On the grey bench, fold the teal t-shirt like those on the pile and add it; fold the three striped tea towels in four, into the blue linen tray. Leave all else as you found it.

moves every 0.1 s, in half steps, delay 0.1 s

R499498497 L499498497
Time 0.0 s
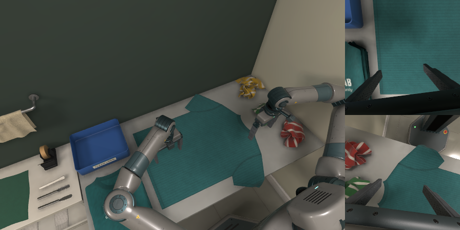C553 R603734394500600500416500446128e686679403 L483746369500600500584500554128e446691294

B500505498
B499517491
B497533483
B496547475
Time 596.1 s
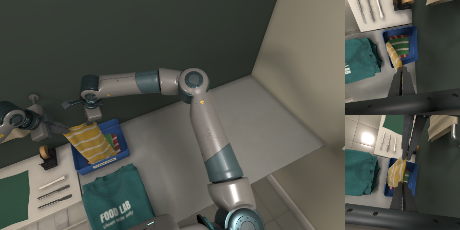C553 R399685379460591512459471587004e511624369 L378685369516591538460470587004e334641267

R488524532505500503500 L488526530505500503500
R488526532505500503500 L488526532
R488526532 L488526532505500503500
R488526530505500503500 L488526532
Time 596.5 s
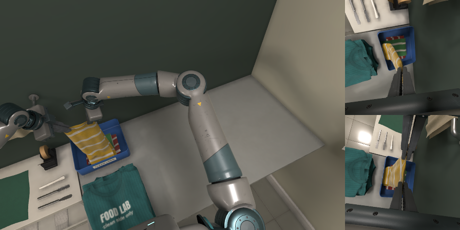C553 R396690384459590515460468586004e510627370 L375690374515590541460468586004e335643268

R488526530 L488526530505500503500
R489528528505500503500 L488526530
R490528531 L488526530505500503500
R490528531505500503500 L489528528
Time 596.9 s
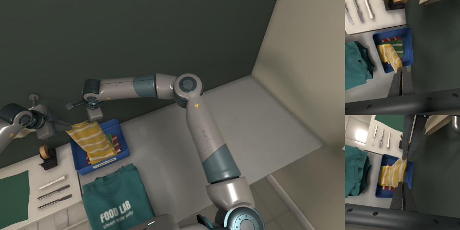C553 R394695389458589517460465585004e507631371 L373695379514589543460466585004e335646270

R488528530 L488528530505500504500
R488528530505500504500 L488528530
R488526530 L488528530505500503500
R488526530505502504500 L488528530
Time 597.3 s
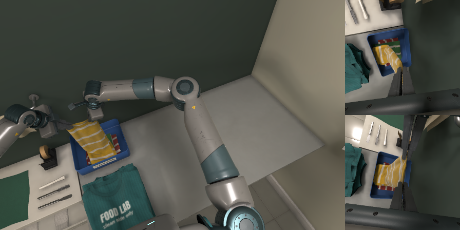C553 R391700394457588519460463584004e505635371 L371700384513589544461463584004e336649273

R488526530 L488526530505500503500
R488526530505500503500 L488526530
R491526529 L489526528505500503500
R493524525504500502500 L491524524
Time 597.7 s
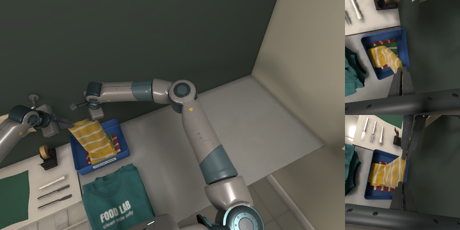C553 R389704399456587520461461583004e503639371 L368704390512588547461461583004e337652275

R493518519504500502500 L493518519504500502500
R498510510
hold
hold
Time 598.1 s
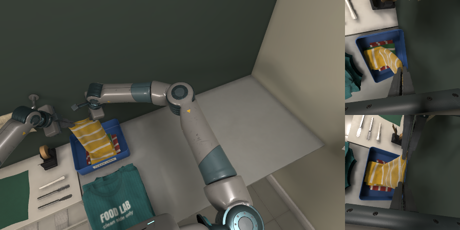C553 R387708403456587522461459583004e502642371 L367708393512587548461460583004e338654277

hold
R503498499
L503498499
hold
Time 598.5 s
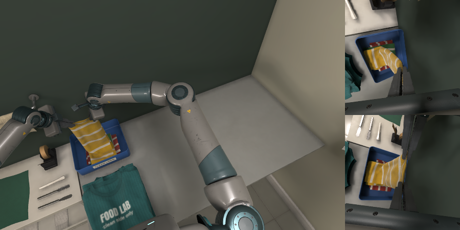C553 R388708403456587522461459583004e502642371 L367708393512587548461459583004e338654277

L503498499
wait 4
R500500504 L500502504
R498506510502500501500 L499508513501500503500
R493514519504500502500 L494514522503500503500
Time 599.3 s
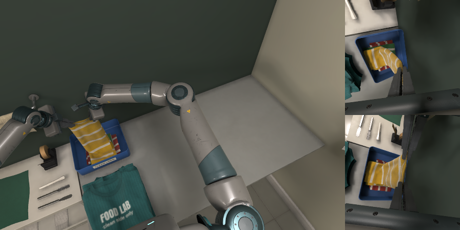C553 R387708403456587522461459583004e501642371 L367708393512587548461460583004e338655278

R491520529505502503500 L491520529505500504500
R489522534 L487524534507500503500
R489524534505502504500 L486526535
R487526534505500503500 L487526534507500503500
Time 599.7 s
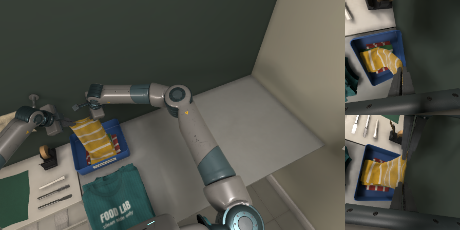C553 R386711407455586524462457582004e499645371 L365711397511586549462458582004e340657280

R488528532505500503500 L487526534
R488526532505500503500 L488526532505500503500
R489528533 L488528532505500503500
R489528533505500503500 L488530532
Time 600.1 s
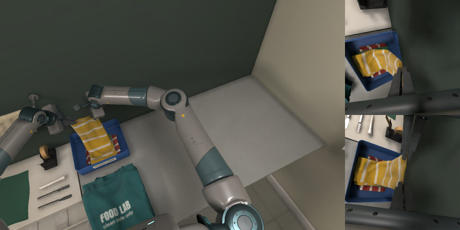C553 R383715412454585526462455581004e496649370 L362716403510585552462455581004e342660283

R488528532 L489530533
R488530530505500503500 L488528532503500503500
R488532530 L488530530503500503500
R489532528503502503500 L489532528505500504500
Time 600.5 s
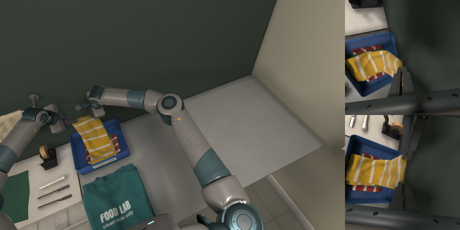C553 R381721418453584527462453580004e492654369 L360721408509584553463453580004e344663287

R490534526503502503500 L488534525505500503500
R493534525505502504500 L491534524
R492536523505500503500 L492536523504500502500
R496532518 L493530519504500502500
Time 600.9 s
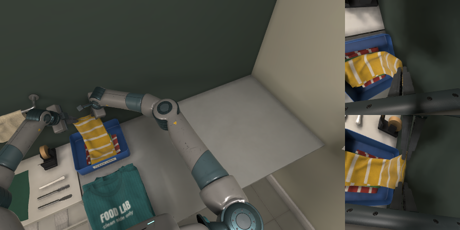C553 R378726423452583528463452580004e488660367 L357727413508583555463451579004e347667290

R498524514 L496524514
R499514506 L499514506
hold
hold
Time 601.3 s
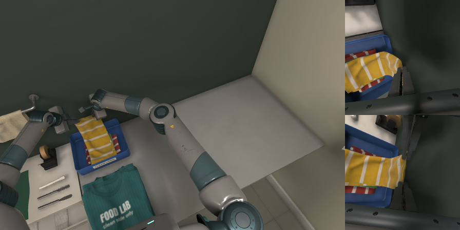C553 R377731426452583530463450579004e485664365 L356732416508583556464450579004e349670292

hold
hold
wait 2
R506506496 L503506499
R506516496 L503514497
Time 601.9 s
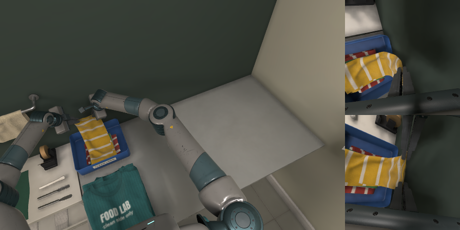C553 R377732426452583530463450579004e484664365 L356732416508582556464450579004e349670292

R507530494 L504530495
R507542494 L505540494
R508548488 L507548490
R509550485 L509550486500500500500
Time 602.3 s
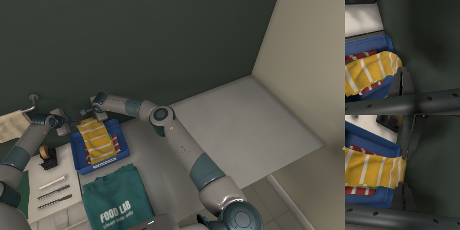C553 R377737425452583530463450579004e484666365 L356737416508583556464450579004e350672292

R513546477500500500500 L512548479498500499500
R515544472498500499500 L514544474
R518542466496500498500 L517542468496500498500e496516494
R519540463493500497500 L520540465495500497500
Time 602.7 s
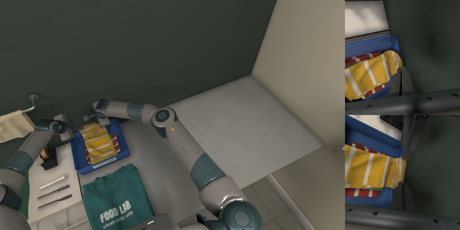C553 R379745422452583529463451579004e486670366 L358745413508583555463451579004e349676291

R520538461492500498500 L520538461493500497500
R523534460490500498500 L521536459491500496500
R525532456491500496500e509506504 L522532457491500496500
R524530454491500496500e509508504 L525530456491500496500
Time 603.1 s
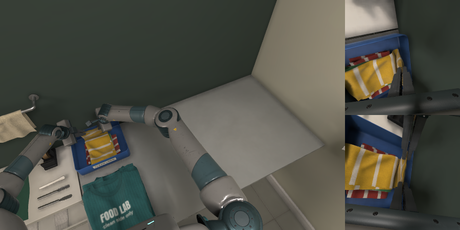C553 R381751417454585526463455581004e489672367 L360751407510585552462455581004e347678288

R525528452493500497500e513504506 L525528452493500497500
R525526452493500497500 L525526452493502497500
R526524453493500497500 L525524450493502497500
R527522451493500497500 L526522453491502496500
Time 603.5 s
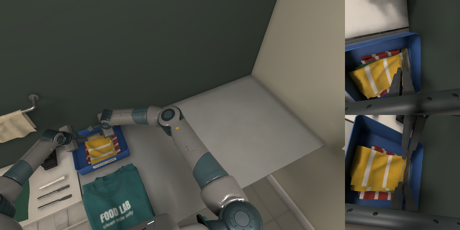C553 R385756409455587522461459583004e492672369 L364756400512587548461459583004e344679284

R527522451491500496500 L527520451491500496500
R527520451491500496500 L527520451491500496500
R528518449491500496500 L528518449491500496500
R528518449491500496500 L526520448490500498500
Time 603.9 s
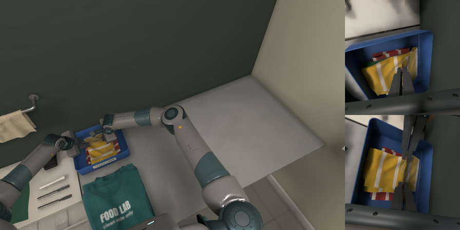C553 R388760402457589518461464584004e496672370 L368760392514589544460464584004e342680281

R528518449489500495500 L526518448490500498500
R528516449489500495500 L528518449489500495500
R529516447491500496500 L530516450491500496500
R526514448493500497500 L527512451493500497500
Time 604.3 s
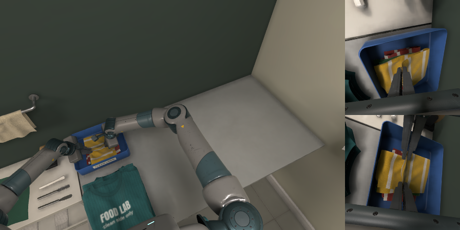C553 R392763394460591514460469586004e499672371 L371763384515591540460469586004e340681277

R525510456 L525508456
R520506465496500498500 L520504465496502498500
R515502478 L513502477
hold
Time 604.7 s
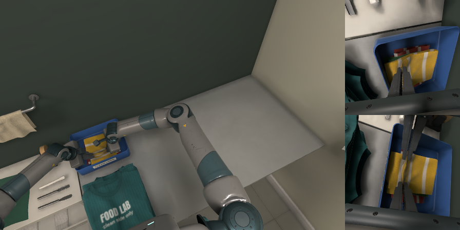C553 R396765387461591511459472587004e501672372 L375765378516591537459472587004e338681274

L504500495
hold
hold
hold
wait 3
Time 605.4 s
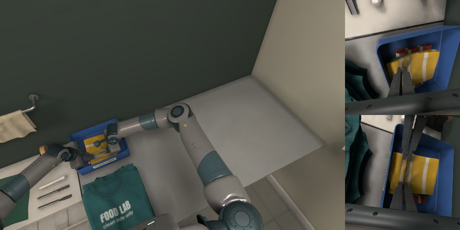C553 R396765386461591511459472587004e502672373 L375766377517591537460472587004e338682273

R504498495499500502514 L503496497500500500514
R505498494499500502524 L505496494500498500524
R506498492 L506496492
R507496490500500500500 L507494490
R506490492 L506490492
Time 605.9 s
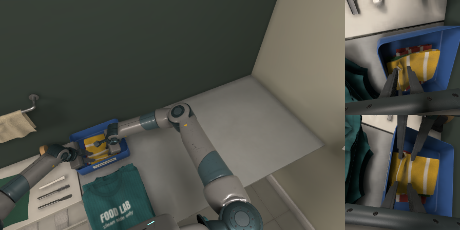C553 R396766386460591511459472587028e503672373 L376765376517591537459472587028e338682273

R506484492500500500503 L506484492500500500503
R505472494496500498500 L505474494496500498500
R506460496493500497500 L503462495495500497503
R508442502494500495500 L496442494492500498500
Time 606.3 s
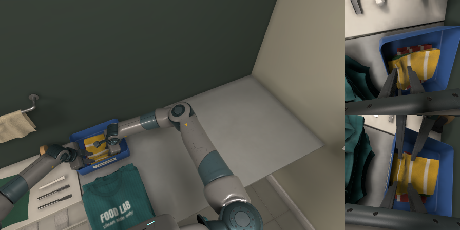C553 R397764385461591510459473587031e503671373 L376764375517591537459473587031e337681272

R514428504496502494504 L490426493492500503500
R521418507501502494500e505444504 L483416490493498506500e494448504
R530414512503502493505 L475414486496498509506e493446501
R539416516507504490500 L472416485499496513500e491444496
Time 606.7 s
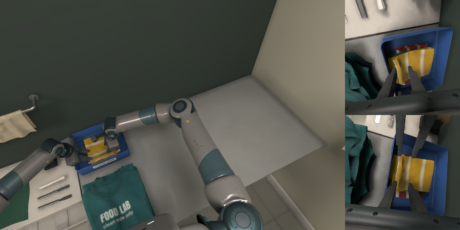C553 R398754385464593508459476588035e504664374 L375754374517593533459476588034e336675273

R546420519510504487504 L473420483499496517504
R554426521513506486500 L473424481498496519500
R561428520515504487504 L476428480498496519504
R569434519515506487500 L478434477498494519500
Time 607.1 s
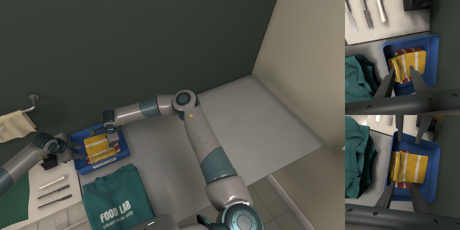C553 R405741388469594514459474588044e507653375 L370741372508594533459474587044e334666271

R571440518514504489500 L480440476500494520500
R566452515511504490500 L484450477499496517500
R556464513509504491500 L489462482499496513500
R536478508
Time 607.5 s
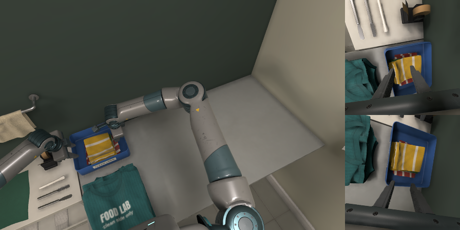C553 R415731391476594522460470586048e514643375 L366731368498595532459470586048e333659269

L498488495498498504503
hold
hold
hold
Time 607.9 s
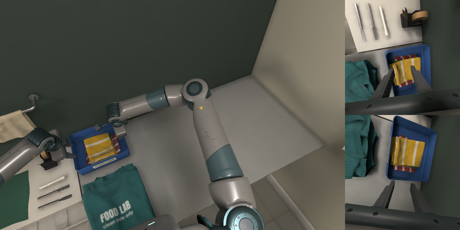C553 R419729393479595524460469586048e516641375 L365729367494595531459469586051e333657269

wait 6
R503500499
hold
hold
R517488492499500497508 L504490486500500500505
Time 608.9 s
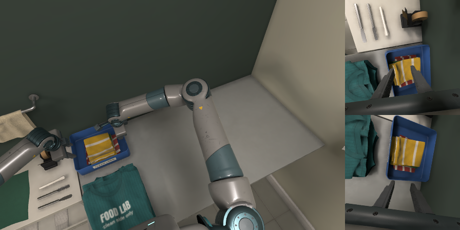C553 R419729393479595524460469586048e516641375 L365729367494595531459469586051e333657269

R535478486497500497521 L506480472497500501518
R561462478496500494500e541466501 L509464451495500502500
R584452471497500492513 L511452434490500502513
R599446467496502489500 L513448424489500504500
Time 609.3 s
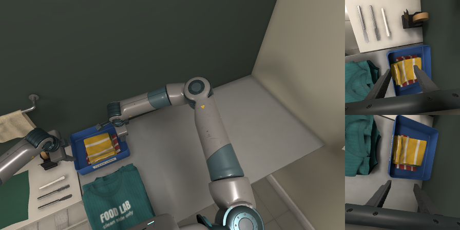C553 R423727391480595523460471587069e519639375 L365726364494595530459470586069e332656267

R607448464494502489513 L513448420488500503513
R610450463494502489500 L514452418488498503500
R612454464492502488509 L512456417486498502510
R612460464492502488500 L512460417488498501500
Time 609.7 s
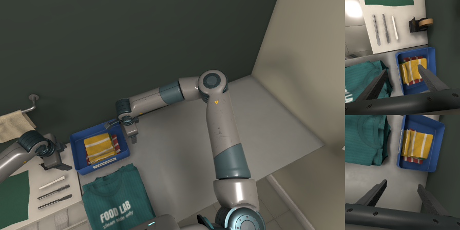C553 R439718386486597521459475588095e531631375 L367718352492597525460474588095e330651261

R613464464492502490507e585472489 L512464417489500499506
R613466464493500492500 L514466418490500498500e490478460
R615468465492500494507 L513468420490500498507
R614470467492500494500 L513470420490500498500
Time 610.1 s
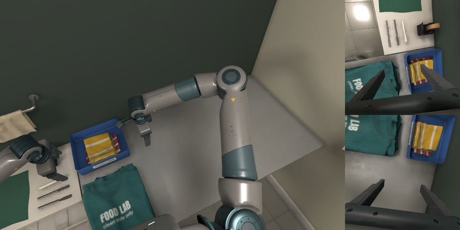C553 R457713380491598518458480589111e545626373 L368713339492598519459479589111e328648254

R618476469492500494506 L515474421491500496507
R615478470491500496500 L512478422491500496500
R615482472491500496504 L513482424491500496503
R598484475491500496500 L511484434491500496500
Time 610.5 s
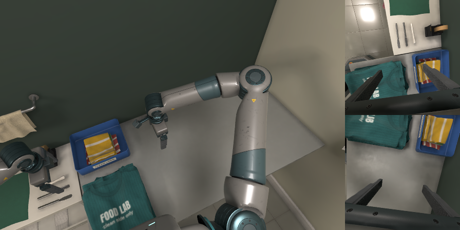C553 R475708375493599514458485589124e563624370 L370708326494599515459484590125e326645246

R580490480 L509488447
R548494487e535500486 L507494466
R525496494
hold
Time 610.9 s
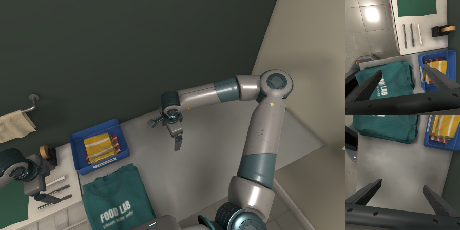C553 R489706372494599510458489590128e576626367 L372706317496599511459488590128e325645241

hold
L501498498
hold
hold
